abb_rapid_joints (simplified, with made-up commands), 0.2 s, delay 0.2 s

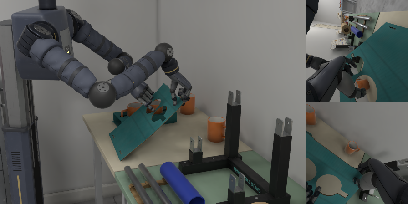R joints 57 23 -51 92 46 -90 28, 583 -89 1061, -20 -8 -98, 91 35 -22, 0, tips 15 43 123, 23 56 124, 7 55 125, -10 41 57, -22 41 52. L joints 47 26 -80 123 4 -76 7, 466 -6 1016, 63 25 -74, -37 93 0, 47, tips 15 -4 124, 15 -89 124, 6 -43 74, -10 -40 66, -22 -39 60. Torso joints 824. Base. Camera 645 -1746 1622, -9 94 -32, 100 10 0
T_ROB_R: MoveAbsJ [57.3,23.5,-51.2,91.7,46.3,-90.4,27.9], v10, fine, tool0;
T_ROB_R: g_MoveTo 0.0;
T_ROB_R: Set_thumb [15.4,42.6,123.0];
T_ROB_R: Set_index [23.0,56.1,123.9];
T_ROB_R: Set_middle [7.0,54.9,125.0];
T_ROB_R: Set_ring [-9.9,41.5,56.8];
T_ROB_R: Set_little [-21.6,41.1,51.6];
T_ROB_L: MoveAbsJ [47.3,26.3,-79.5,123.2,4.5,-75.7,7.3], v10, fine, tool0;
T_ROB_L: g_MoveTo 47.3;
T_ROB_L: Set_thumb [14.9,-4.0,123.8];
T_ROB_L: Set_index [15.2,-89.4,124.1];
T_ROB_L: Set_middle [6.3,-43.4,74.2];
T_ROB_L: Set_ring [-10.0,-40.0,65.9];
T_ROB_L: Set_little [-21.6,-39.0,60.0];
Set_torso [824.3];
Set_base [0.0,0.0,0.0];

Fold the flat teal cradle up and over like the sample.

T_ROB_R: MoveAbsJ [48.2,26.9,-52.7,95.2,34.4,-70.7,30.4], v200, fine, tool0;
T_ROB_R: Set_thumb [20.4,73.8,105.1];
T_ROB_R: Set_index [20.6,42.4,117.9];
T_ROB_R: Set_middle [4.4,36.4,114.5];
T_ROB_R: Set_ring [-9.9,42.5,55.8];
T_ROB_R: Set_little [-21.2,41.3,51.3];
T_ROB_L: MoveAbsJ [41.1,31.8,-83.8,130.5,-5.9,-76.6,9.4], v200, fine, tool0;
T_ROB_L: g_MoveTo 46.9;
T_ROB_L: Set_thumb [15.0,-3.9,123.8];
T_ROB_L: Set_index [15.3,-89.3,124.2];
T_ROB_L: Set_middle [6.3,-43.4,74.3];
T_ROB_L: Set_ring [-10.0,-40.1,65.7];
T_ROB_L: Set_little [-21.4,-39.1,60.0];
